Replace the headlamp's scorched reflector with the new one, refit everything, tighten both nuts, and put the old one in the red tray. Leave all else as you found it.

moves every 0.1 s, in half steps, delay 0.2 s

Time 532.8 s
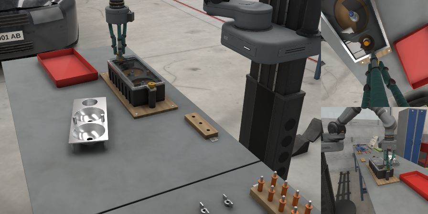C529 R453639630500600500427500431025e497528622

hold
R500494500499510498500
R500486500499524498500
R500486500500550500504
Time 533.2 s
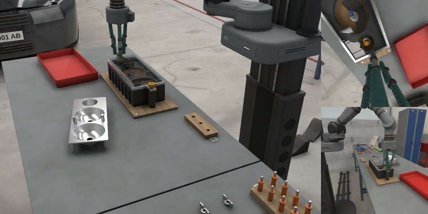C529 R453639630499600500427499431030e497527621

R500492500500584500500
R500498500500604500506
R500500500500610500500
R500500500500612500500
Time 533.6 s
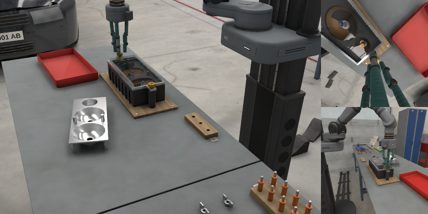C529 R453637630500600500404500473035e497526620

R500500500497612499500
R500500500497612499500
R500500500500612500500
R500500500500612500500
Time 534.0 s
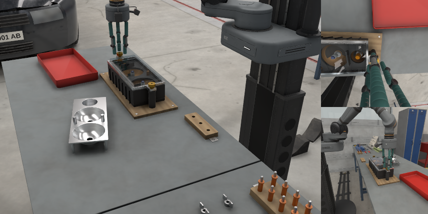C529 R453637630500600499416500554037e496525619

R500500500500612500500
R500500500500612500500
R500500500500612500500
R500500500500612500500
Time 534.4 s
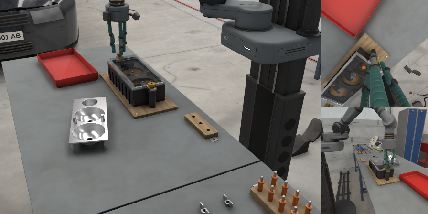C529 R453637630500600500484500599037e496525617

R500500500500612500500
R500500500498612501500
R500500500498612501500
R500500500500612500500
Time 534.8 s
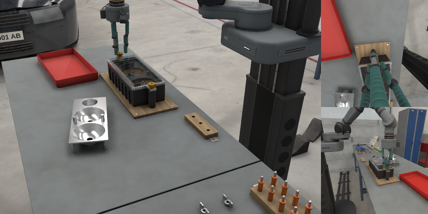C529 R453637630500600500563500577037e495525615

R500500500499610498500e499502496
R500500500500612500500
R499500503500612500500
R500500500500612500500
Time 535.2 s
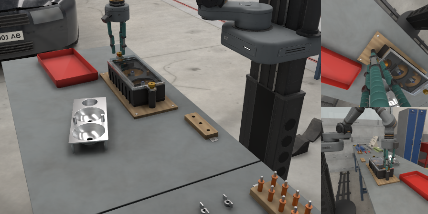C529 R453637630500600500599500515037e495525614

R499500498500612500500
R499502498500612500500
R500506500500612500500
R501510502500596500500
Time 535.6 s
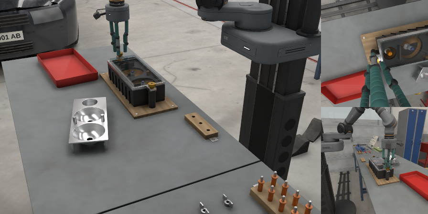C529 R453637630500600500570500428037e495526612

R500512500500564500500
R500508500500536500479
hold
hold
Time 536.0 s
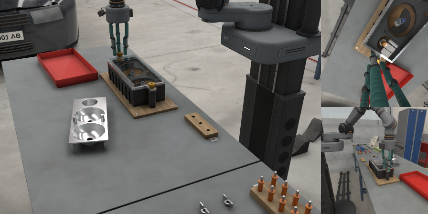C529 R453639630500600500516500401037e494528611

hold
R500500500
hold
hold
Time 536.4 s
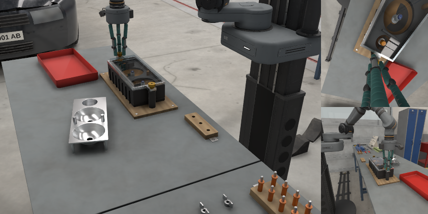C529 R453639630500600500513500401026e494528611

hold
R500500500500474500500
R500500500500426500500
R500500500500394500500
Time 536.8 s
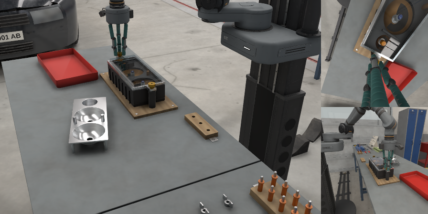C529 R453639630500600500513500401025e494528611

R500500500500384500500
R500500500502382499500
R500500500503382501500
R502500499501382502500
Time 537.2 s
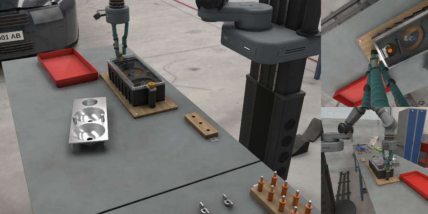C529 R452639630500600500580500440025e494527613

R502500499500382500500
R502500499502380499500
R502500499502380499500e504498516
R502500499500382500500
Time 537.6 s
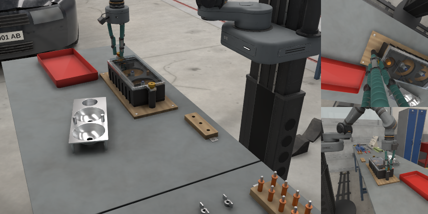C529 R452639630500600500597500525025e494526614

R503500501500382500500
R503500501500382500500
R500500500500382500500
R501500502501382502500
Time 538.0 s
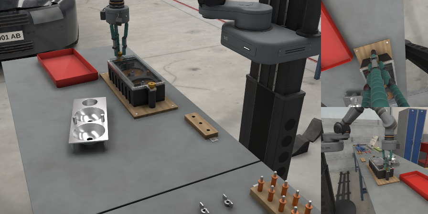C529 R452639630500600500541500591025e495526618

R501500502501382502500
R501500502503382501500
R500500500503382501500
R500500500503382501500
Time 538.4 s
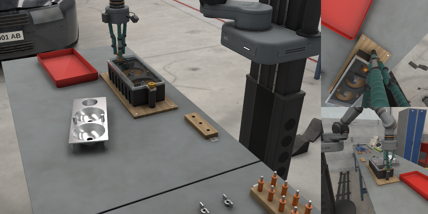C529 R453639630500600499466501594025e496526619

R500500500502382499500
R500500500502382499500
R500500500501382502500
R500500500501382502500
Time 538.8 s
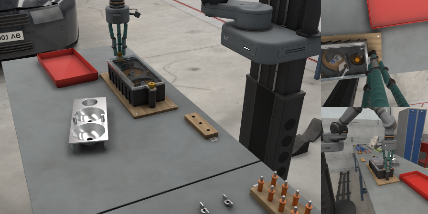C529 R453639630500600500403500522025e496527620

R500500500503380501500
R499500498501406502500
R499500498501454502500
hold
